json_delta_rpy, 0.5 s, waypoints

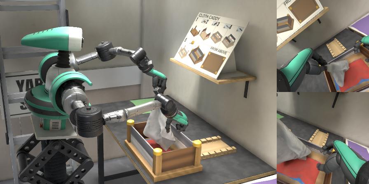R 468 -377 994, -2 35 -94, 100 0 -2, 40, tips 15 19 125, 24 74 126, 6 75 126, -9 40 66, -21 39 60. L 470 -208 1108, -1 -9 -100, -100 0 1, 0, tips 13 -40 125, 24 -49 125, 7 -51 127, -10 -43 56, -22 -42 51. Base. Camera -215 -1569 1660, 37 87 -34, 92 -38 2

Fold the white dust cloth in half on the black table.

{"right": {"position": {"x": -5.6, "y": -3.4, "z": 10.6}, "rotation": {"roll": 7.0, "pitch": -0.8, "yaw": 0.0}, "grip": 0.43, "thumb": {"thumb_x": -0.2, "thumb_y": -0.6, "thumb_z": -0.9}, "index": {"index_x": 0.0, "index_y": -0.1, "index_z": 0.0}, "middle": {"middle_x": 0.0, "middle_y": -0.1, "middle_z": 0.0}, "ring": {"ring_x": -0.1, "ring_y": 0.0, "ring_z": 0.1}, "little": {"little_x": 0.2, "little_y": 0.0, "little_z": 0.0}}, "left": {"position": {"x": -6.2, "y": -5.7, "z": 35.6}, "rotation": {"roll": -1.8, "pitch": -1.0, "yaw": 0.4}, "thumb": {"thumb_x": 6.9, "thumb_y": -43.5, "thumb_z": -25.3}, "index": {"index_x": -6.3, "index_y": 20.3, "index_z": -10.5}, "middle": {"middle_x": -3.5, "middle_y": 22.2, "middle_z": -14.4}, "ring": {"ring_x": -0.2, "ring_y": -0.2, "ring_z": -0.1}, "little": {"little_x": 0.5, "little_y": 0.0, "little_z": -0.2}}, "base": {"forward": 0.1, "left": 0.0, "turn_left": 0.0}}
